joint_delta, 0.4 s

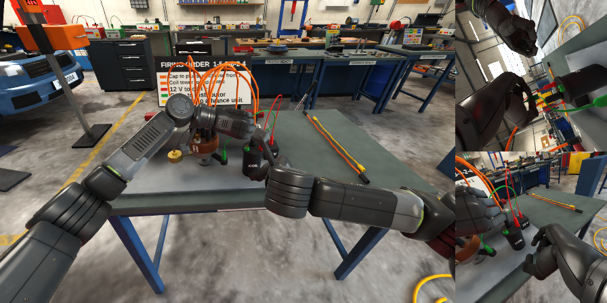R joints 83 35 -76 124 26 -101 143, 535 -90 137, 56 44 -70, 62 -79 0, 10, tips 18 29 106, 18 65 108, 7 44 74, -10 40 66, -21 39 60. L joints 80 14 -51 64 107 -56 -123, 656 -71 204, 71 -60 -38, 65 76 0, 1, tips 19 -35 106, 19 -56 108, 7 -45 63, -10 -43 56, -22 -42 51. Torso joints 217. Base. Head 0 30. Camera 143 -1 498, 80 0 -60, 0 -100 0

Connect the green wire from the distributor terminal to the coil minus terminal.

R499504502506502497500501t501499500i500500500m500500501r500500500l500500500 L465490505485494510462499t501495498i501504498m500500500r500500500l501501501 B500500500 E499501
